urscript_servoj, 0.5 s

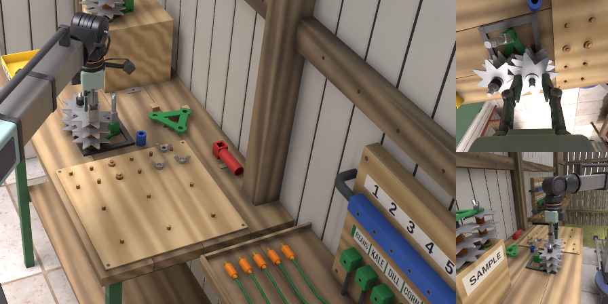R joints 42 90 138 138 0 -90 56, 594 -497 83, 0 0 -100, -99 15 0, 36. Torso joints 665. Base. Camera -866 -1 1184, 67 -41 -62, -46 -88 10
servoj([0.7407, 1.5779, 0.138, 0.138, 0.0008, -1.5755, 0.9845])
rq_move(160)
set_torso([0.665])
set_base([0.000, 0.000, 0.0000])

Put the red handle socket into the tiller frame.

servoj([0.7887, 1.6030, 0.141, 0.141, 0.0074, -1.5914, 1.0713])
rq_move(149)
